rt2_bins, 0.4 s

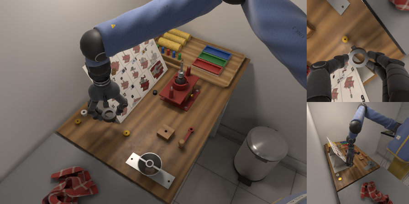R 783 99 114, 1 0 -100, 46 89 1, 49, tips 0 -36 176, 15 35 178, -15 35 178. Base. Camera 221 301 873, 51 -39 -77, -60 -80 0

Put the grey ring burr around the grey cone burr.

0 90 71 162 128 127 143 198 128 128 128 128 128 128 128 128 128 128 128 128
